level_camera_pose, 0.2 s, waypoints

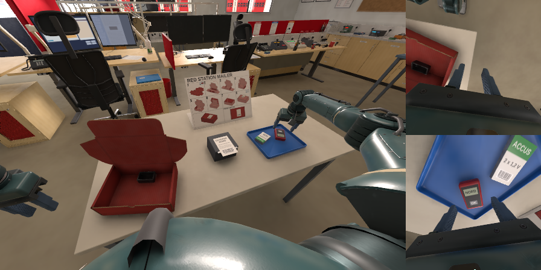R 443 478 571, 6 98 20, -96 1 28, 79. L -420 377 126, 1 100 0, -96 1 -27, 40. Base. Head -16 43. Camera 549, 0 68 73, 100 0 0
R611620393506598520404501528079 L395594282501600500404501473040 B500500500 E500500

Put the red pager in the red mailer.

R611627393507598520404501529074 E501500
